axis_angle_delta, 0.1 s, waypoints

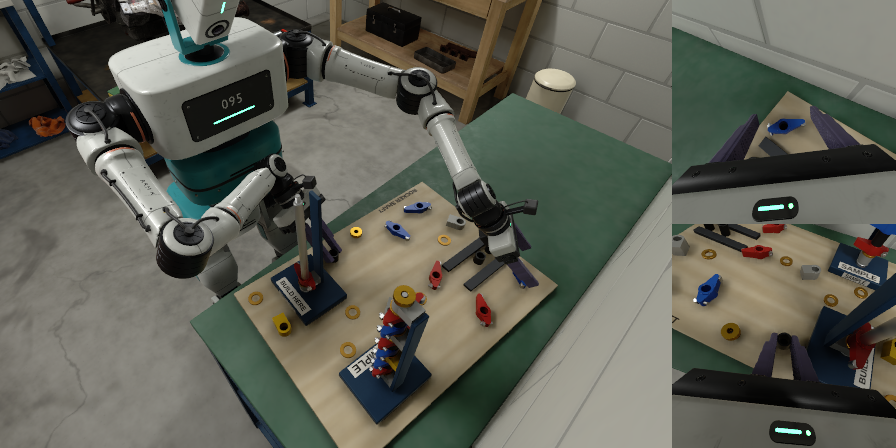R 385 70 32, 65 17 -74, 26 -97 0, 24. L 730 389 63, 51 43 -74, 64 -77 0, 96. Base. Camera 832 -311 835, -49 43 -76, 66 76 1

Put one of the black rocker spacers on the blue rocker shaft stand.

right position: 0.0 -0.1 3.4; rotation: -0.82 -0.23 0.53 0.5; gripper: 0.0
left position: 0.0 0.1 0.0; rotation: 0.17 -0.37 -0.91 0.4
base: 0.0 0.0 0.0
